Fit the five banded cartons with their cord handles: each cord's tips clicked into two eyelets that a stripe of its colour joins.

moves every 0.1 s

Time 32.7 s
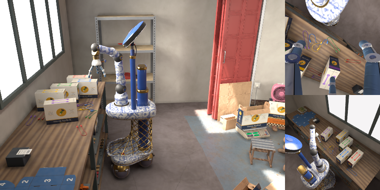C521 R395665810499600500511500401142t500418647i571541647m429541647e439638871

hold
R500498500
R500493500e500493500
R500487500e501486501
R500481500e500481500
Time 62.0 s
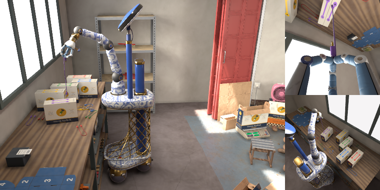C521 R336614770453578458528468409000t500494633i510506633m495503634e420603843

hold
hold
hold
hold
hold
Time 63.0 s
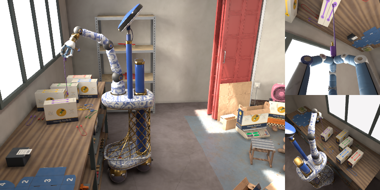C521 R336614770453578458528468409000t500494633i510506633m495503634e420603843

R498502499
R496505499
R492510498500501500500
R488515496
R484520494500501501500
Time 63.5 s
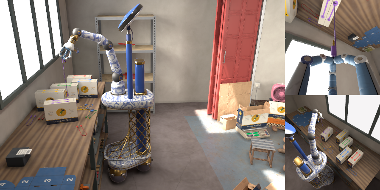C521 R333618769453578459527468409000t500494633i510506633m495503634e419603842

R480524494500502501500
R479527493500502500500e493504490
R480530492501502499500
R482533490501501499500
R483537490502501499500
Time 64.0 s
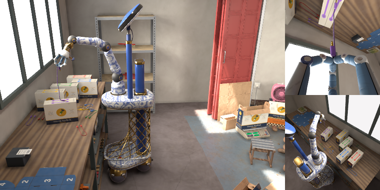C521 R322634764452579461524469408000t500494633i510506633m495503634e414606837

R485540489503500497500
R487543486503499496500
R489545484503499496500
R491546482503499497500
R492545479503499497500
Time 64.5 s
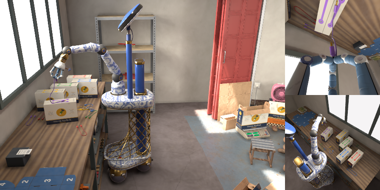C521 R315658756458584466523473406000t500494633i510506633m495503634e405612829

R491543478503498497500
R489541481503498497500
R488538486503500497500
R486535493502501498500
R483532499502501498500
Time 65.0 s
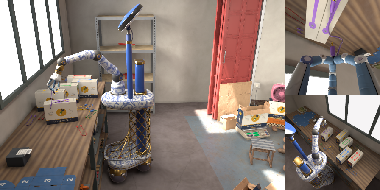C521 R309681748464588470523478405000t500494633i510506633m495503634e394623819

R483525504501502498500
R486519506501502498500
R490512507501502499500
R494507504
R497503502500501500500
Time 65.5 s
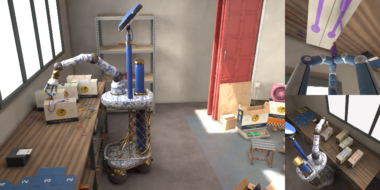C521 R302691750465590473520479404000t500494633i510506633m495503634e388628817

hold
hold
hold
hold
hold
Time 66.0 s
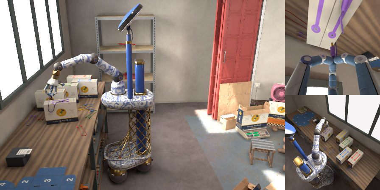C521 R302691751465590473519479404000t500494633i510506633m495503634e388629817

hold
hold
hold
hold
hold
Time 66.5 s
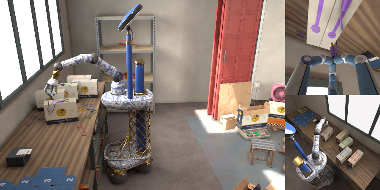C521 R302691751465590473519479404000t500494633i510506633m495503634e388629817

hold
hold
hold
hold
hold
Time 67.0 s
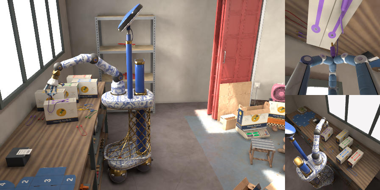C521 R302691751465590473519479404000t500494633i510506633m495503634e388629817

hold
hold
hold
hold
hold
